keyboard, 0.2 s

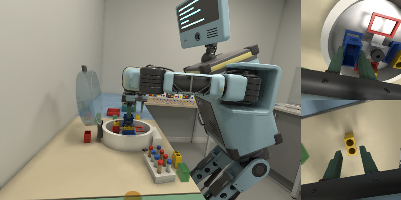R -60 277 1107, 0 100 0, 98 0 18, 37. L -99 247 859, 0 100 0, 19 0 -98, 29. Base. Camera 366, 2 17 99, 99 -10 0

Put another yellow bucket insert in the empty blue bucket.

L> f8 s2 i1 e2 x5
